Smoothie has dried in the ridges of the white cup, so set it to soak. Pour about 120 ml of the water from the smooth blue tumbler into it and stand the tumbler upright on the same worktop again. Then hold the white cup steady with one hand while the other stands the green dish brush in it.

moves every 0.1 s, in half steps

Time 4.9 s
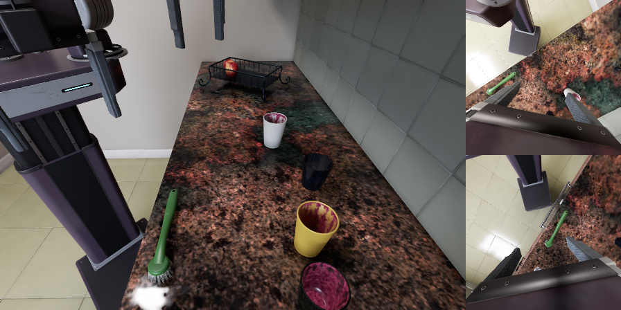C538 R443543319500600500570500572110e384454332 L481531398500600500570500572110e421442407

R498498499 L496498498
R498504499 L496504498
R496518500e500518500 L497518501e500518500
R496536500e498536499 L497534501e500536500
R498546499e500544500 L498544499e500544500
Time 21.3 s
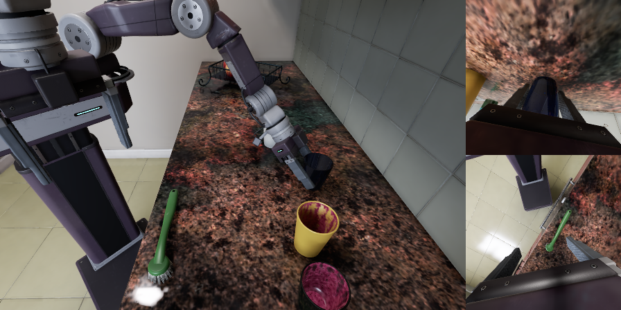C538 R443558318500600500570500572110e384468332 L559614365559572464552500586067e479515396

L496498500
L496498500501500498500
hold
hold
R500506504498504499460 L498496499500500500540
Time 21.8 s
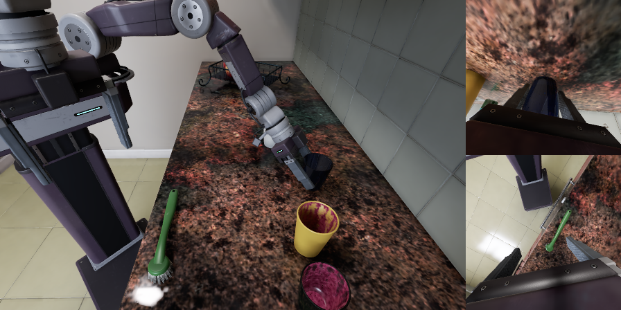C538 R443558318500600500570500572110e384468332 L559614365559572464552500585067e479515396

R504516510496508498460 L496496500500500500540
R510530522494514498460 L490490504498500499540
R517542531493520495484 L483480510498500499520
R522554540492526494500 L471464518
R527562544490530494500 L459450526
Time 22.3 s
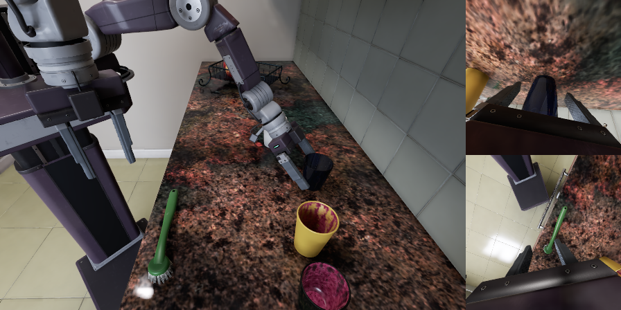C538 R447567325502600494580502560055e389471336 L556610367560572464552500586110e478509397

R528564546490532494500 L458440539501502498500
R528564546490532494500 L461436551502502496500
R526564546490530494500 L472438568500504494500
R525564543490530494500 L481444581499504491500
R525562539490532492500 L483454593499504491500
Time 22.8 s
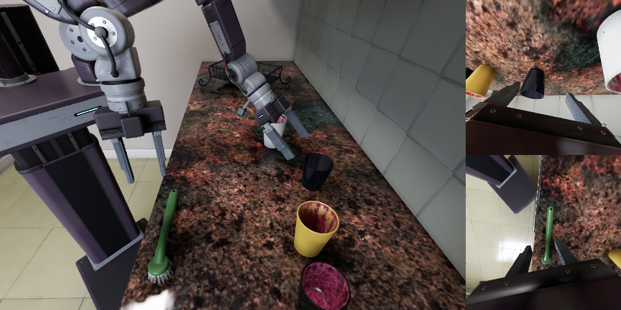C538 R454584336503599484593503537055e400483345 L548596380562569463553498585110e472493408

R521558533490530492500 L481462598499506491500
R513550525492528494500 L474468600499506491500
R508540516493524495500 L464472598498506490500
R504526510495516496500 L454480594497506492500
R502516505495510496500 L445490590495508496500
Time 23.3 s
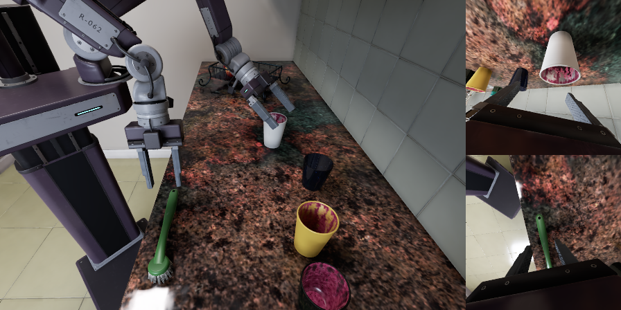C538 R459598344502597475599501511055e407494352 L540587408566563458557494582110e466487427

L439504583493508497500
R497500501 L439520574493510497500
L446532558492510499500
L455538540491510501500
L470536520493508501500
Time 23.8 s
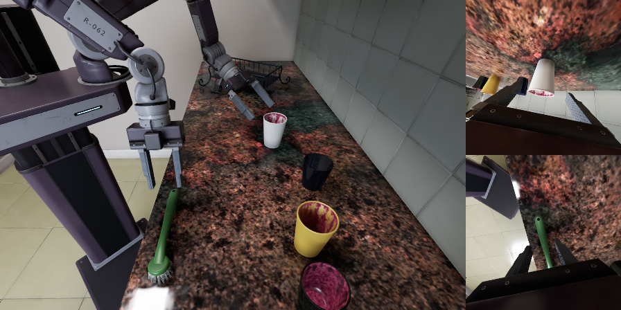C538 R459599344503597474600500509055e407495352 L525593426563558448564498576110e461495446

L484528508
L493514501500502500500
hold
hold
hold
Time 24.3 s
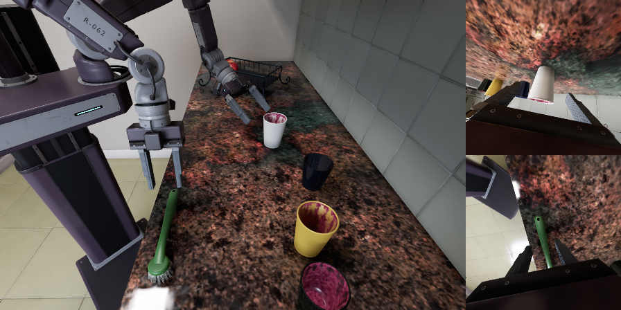C538 R460599344503597474600500509055e407495352 L523597427562557446566500575110e462499449

hold
hold
hold
R496498498
hold
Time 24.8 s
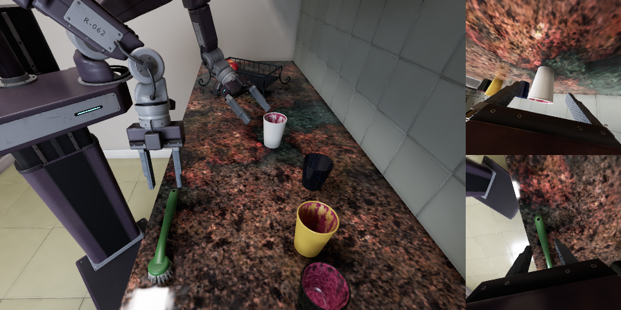C538 R460599344503597474600500509055e407495352 L523597427562557446566500575110e462499449

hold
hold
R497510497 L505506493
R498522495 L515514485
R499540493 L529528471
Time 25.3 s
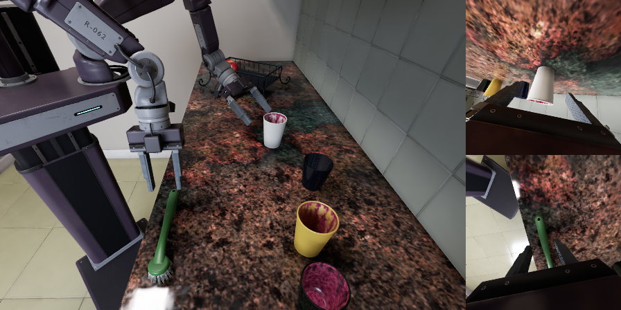C538 R459601344503597474600500509055e408496352 L525598426562557446566500575110e463500448

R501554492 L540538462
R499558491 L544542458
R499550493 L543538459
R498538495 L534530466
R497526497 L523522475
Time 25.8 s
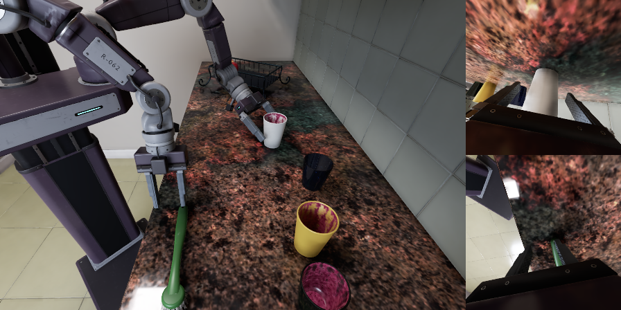C538 R460615342502597474600500509055e412506352 L537609416561557446566500575110e472511441

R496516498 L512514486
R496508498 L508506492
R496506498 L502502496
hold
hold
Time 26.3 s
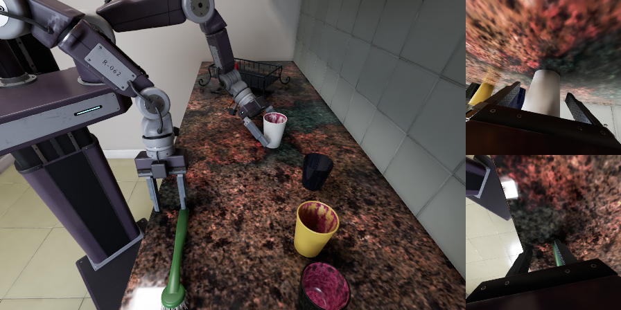C538 R460617342503596474600499509055e412507352 L539611414561557446566500575110e473514439

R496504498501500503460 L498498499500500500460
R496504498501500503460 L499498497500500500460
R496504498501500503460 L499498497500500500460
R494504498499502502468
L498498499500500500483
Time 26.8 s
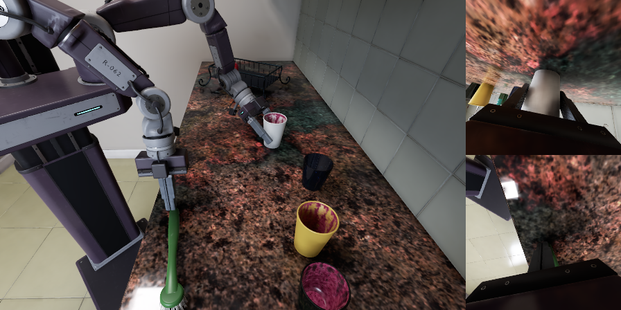C538 R460617342503597474600499509001e412507352 L539611414561557446566500575070e473514439

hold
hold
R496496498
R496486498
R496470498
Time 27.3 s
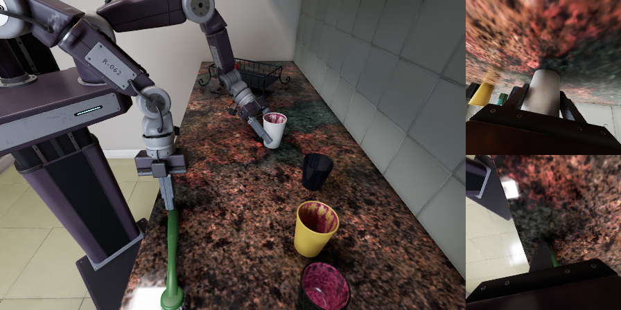C538 R460616342503596474600500508000e412506352 L539611414561557446566500575069e473514439

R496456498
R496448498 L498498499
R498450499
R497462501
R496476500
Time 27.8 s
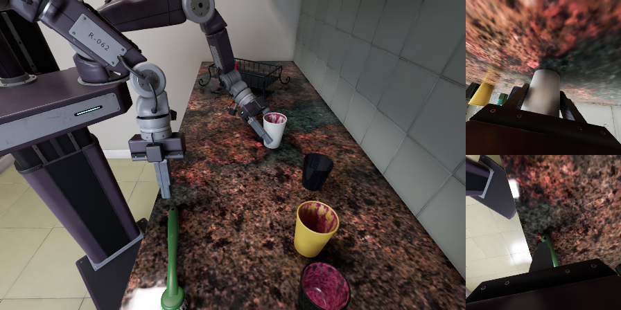C538 R460604341503597474600500508000e409498351 L539611414561557446566500575069e473514439

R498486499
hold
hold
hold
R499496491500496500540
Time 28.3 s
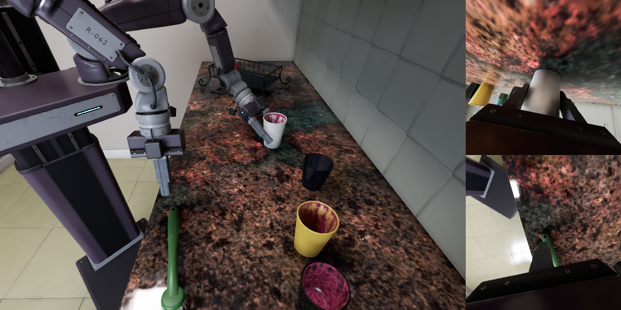C538 R460603341502597474600500508000e409497351 L539611414561557446566500575069e473514439

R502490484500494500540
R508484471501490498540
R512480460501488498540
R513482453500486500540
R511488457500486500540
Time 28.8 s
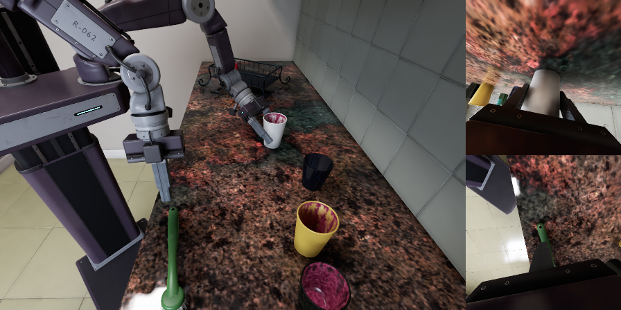C538 R463599333505597475598499518000e408495346 L539611414561557446566500575069e473514439

R507496468500490500540
R503502482500494500528
R499504491
hold
hold
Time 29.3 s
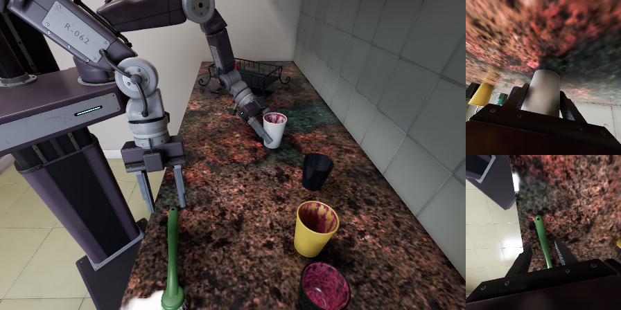C538 R464599328506597475597500523055e408495343 L539611414561557446566500575069e473514439

hold
R498508499
R499522497
R499540493
R499554491
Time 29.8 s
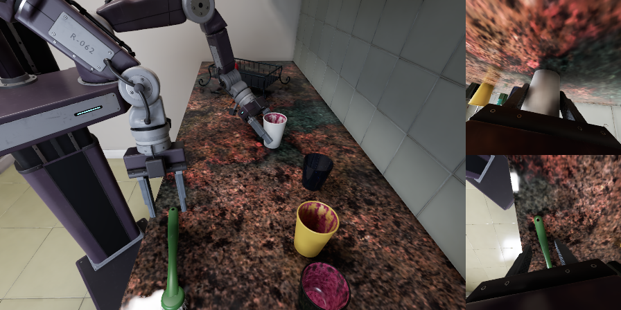C538 R464603328506597475597500523055e410499343 L539611414561557446566500575069e473514439

R499556493
R499548493
R498536495
R497526497
R496516498
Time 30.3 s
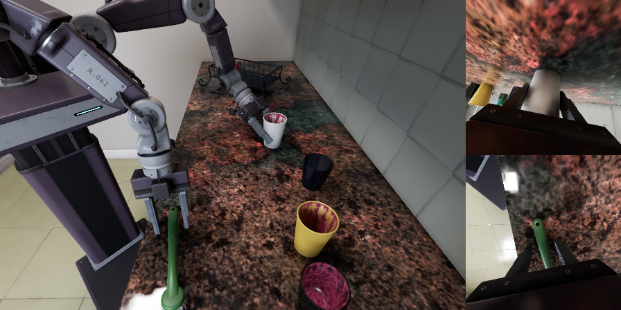C538 R464616326506597475597500523055e413507342 L539611414561557446566500575069e473514439

R498508499
R498504499
hold
hold
R498498499500500500460
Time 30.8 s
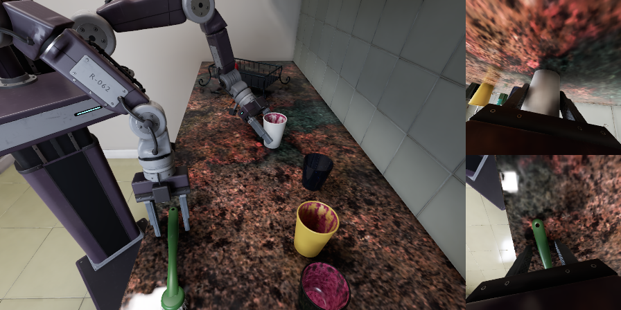C538 R464618326506597475597500523055e414508342 L539611414561557446566500575069e473514439

R498498499500500500460
R497498501500500500460
R497498501500500500474
hold
R498490499
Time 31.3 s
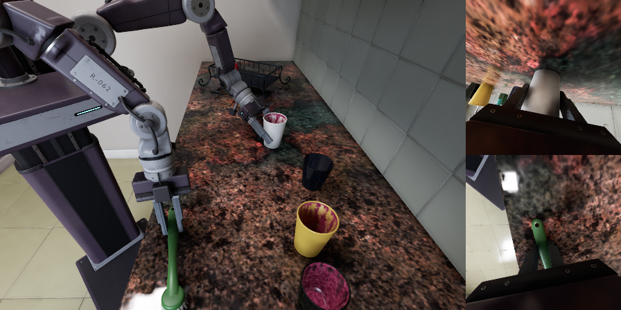C538 R465618326506597475597500523024e414509342 L539611414561557446566500575069e473514439

R498480499
R498466499
R496454498
R496448500
R497450501
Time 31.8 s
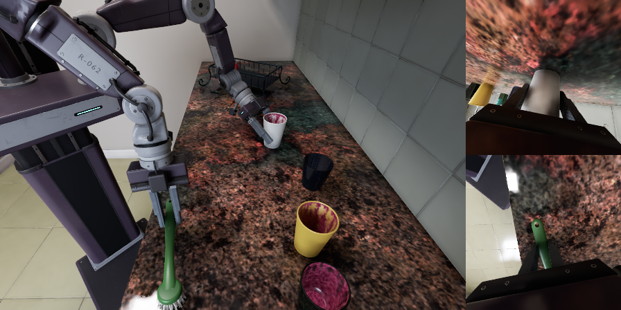C538 R465609326506597475597499523024e411502342 L539611414561557446566500575069e473514439

R497462501
R498474499
hold
hold
R496498498
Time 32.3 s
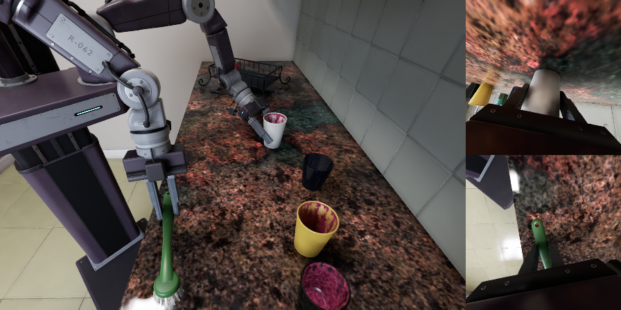C538 R465603326506597475597500523024e410498342 L539611414561557446566500575069e473514439

hold
R497496501
R498492504503502499500 L498492499
R501486507506504496500 L496486500
R505474513513508495500 L487478499500502500500
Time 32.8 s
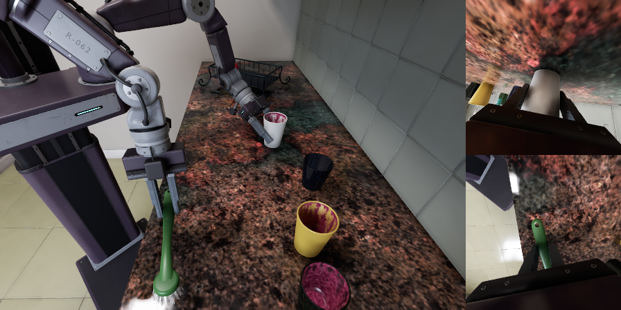C538 R465602327507597477598498521024e409497341 L539610414561558446566500575069e473513439

R508460523520512493500 L475472498500508500500
R513450531525514491500 L455468499500514500500
R518444540529514488500 L441472497498520499500
R525440549531516489500 L436486497498524499500
R529438555531516489500 L438500498500524500500
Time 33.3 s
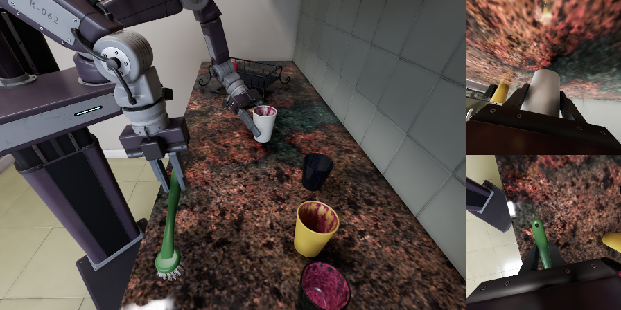C538 R470589336513599500599487506024e405490339 L528604413553557438576500565069e469506443

R533438561531516489500 L451516497500520500500
R535438567531516489500 L468526498500514500500
R538438570531516489500 L484526498500508500500
R539438573531516489500 L492518499
R542438576531516487500 L496510500
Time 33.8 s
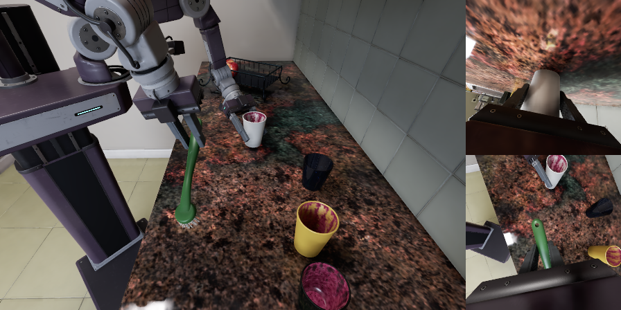C538 R480572354524594524597479487024e403487339 L521610413546557432583500556069e469512446

R543440579531516487500 L497504501
R545440579531516487500
R544442581531516489500 L498498499
R547446580531516489500
R547448580531516487500
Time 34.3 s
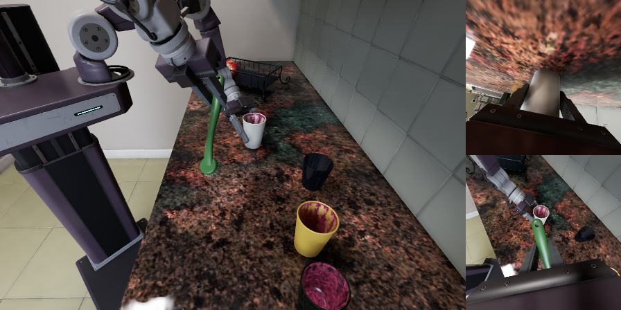C538 R491558374537583543592476468024e404488343 L521611413546558432583500556069e469512446

R545452579531516487500
R544454577531516487500
R543460574531516487500
R542464572531516487500
R540468566531518489500
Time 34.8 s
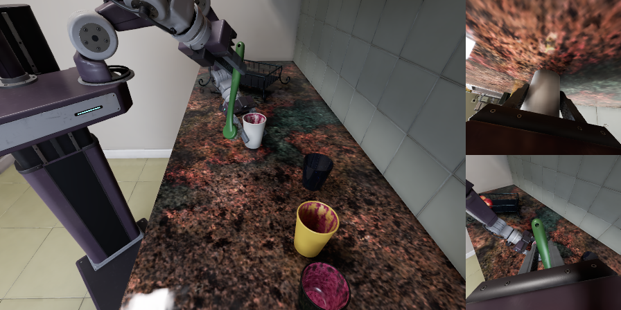C538 R505545397553561559582480447024e406492349 L521611413546557432583500556069e469512446

R537472563531518489500
R533478557531516489500
R528486548529516488500
R522490540526514489500
R519498532524514490500
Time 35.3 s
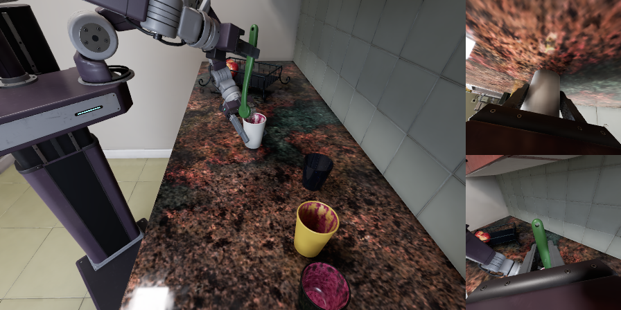C538 R514540411567539564572490431024e408497355 L521611413546557432583500556069e469512446

R515500526523512492500
R509506519520510493500
R506506516518510492500
R504506510516510494500
R501504503510506496500
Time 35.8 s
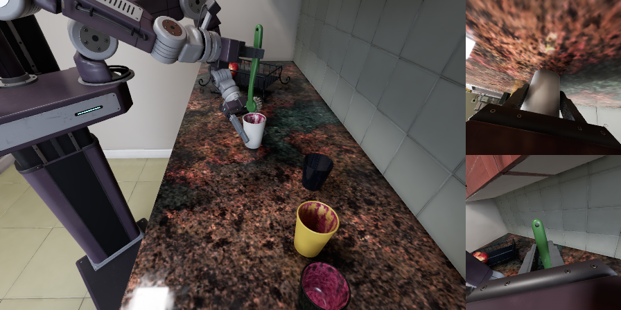C538 R518541417575522562564498423024e409502358 L521611413546557432583500556069e469512446

R497502501505504498500
R498500499503502499500
hold
R496498498
hold
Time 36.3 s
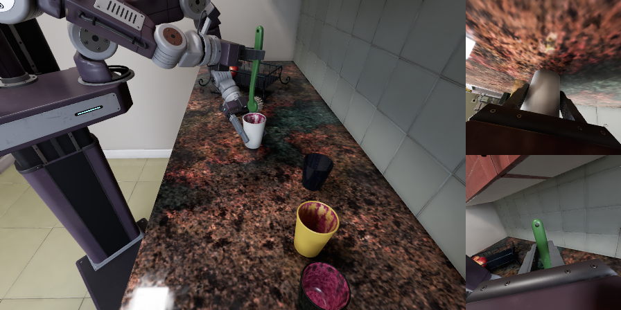C538 R518542417576520562563500422024e409503359 L521611413546557432583500556069e469512446

hold
hold
R494496500
hold
hold
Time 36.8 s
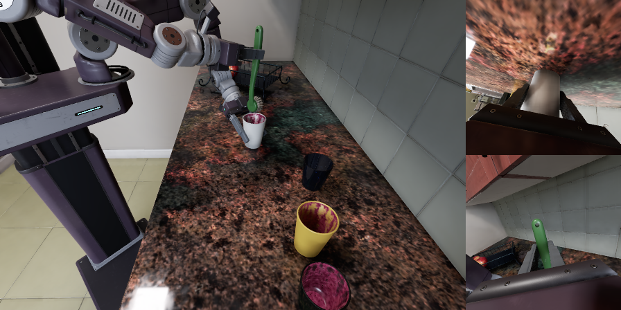C538 R518541417576520562563500422024e409502359 L521611413546557432583500556069e469512446

R496498500
hold
hold
R494508498501500498500
R492520494503500497500
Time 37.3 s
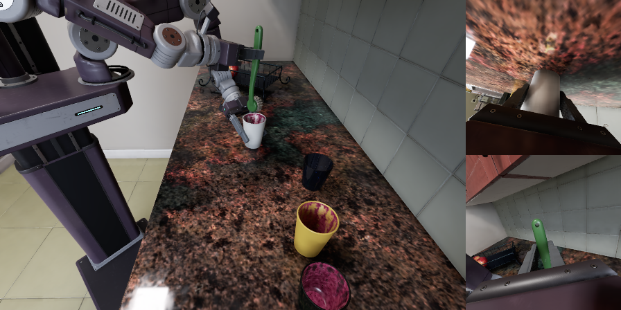C538 R518542417576520562563500422024e409502359 L521611413546557432583500556069e469512446

R490538492504500495500
R489552491505500493500
R487562490506500492500
R485566489508500492500
R485564489507500494500
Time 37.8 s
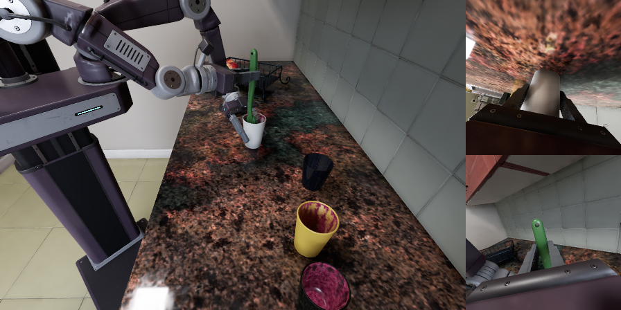C538 R516555415577513562563500422024e412512359 L521611413546557432583500556069e469512446

R487562490505500493500
R490552494502500494500
R491540496502500496500
R494528498
R496520498
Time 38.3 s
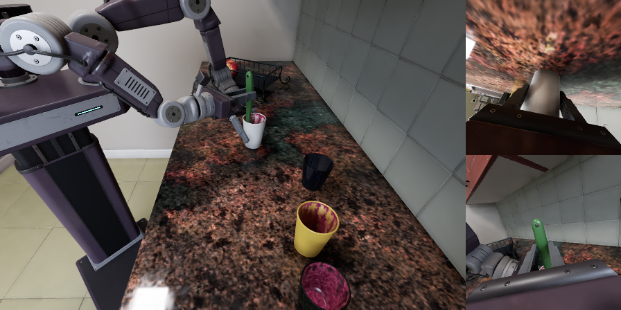C538 R514570413578507563563500422024e414523359 L521611413546557432583500556069e469512446

R496512498
R496508498
hold
hold
hold
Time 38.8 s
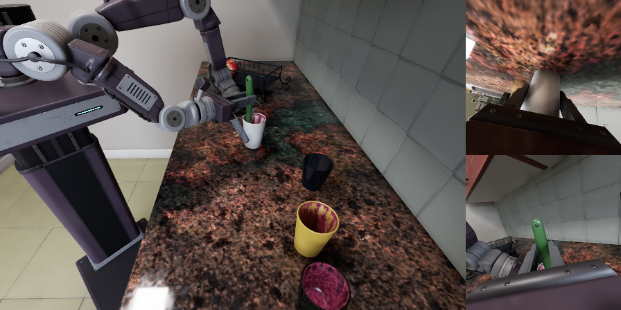C538 R514572413578507563563500422024e414525359 L521611413546557432583500556069e469512446

R496498500502500501540
R496498500502500501540
R496498500500500500540
R496498498500500500539
hold
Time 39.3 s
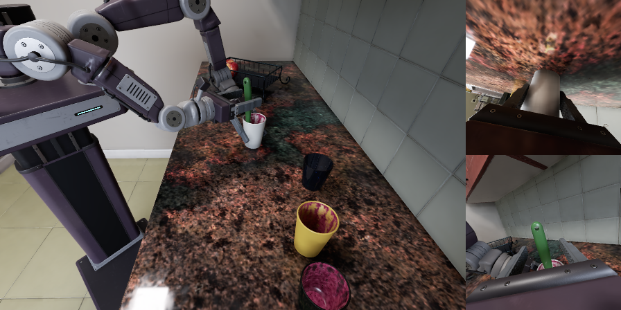C538 R514572413578507563563500422077e414525359 L521611413546557432583500556069e469512446

hold
R494496498 L496498498500500500540
R490494494 L496498498500500500540
R480488485 L498498499500500500540
R467480475 L498498499
